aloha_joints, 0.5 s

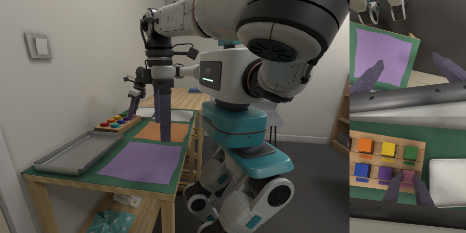R joints 77 77 -77 116 -111 83 67, 461 -409 54, 30 -16 -94, -46 -89 0, 31. L joints 116 48 -93 121 114 -95 74, 350 175 183, 0 0 -100, 0 100 0, 128. Torso joints 264. Base. Camera 403 622 357, -19 -93 -31, -98 20 -1
[2.029, 0.831, -1.617, 2.114, 1.987, -1.661, 1.295, 1.00, 1.340, 1.349, -1.347, 2.028, -1.936, 1.453, 1.165, 0.25, 0.264, 0.000, 0.000, 0.000]

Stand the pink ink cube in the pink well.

[2.029, 0.831, -1.617, 2.115, 1.988, -1.661, 1.295, 1.00, 1.336, 1.351, -1.349, 2.030, -1.940, 1.446, 1.167, 0.35, 0.264, 0.000, 0.000, 0.000]
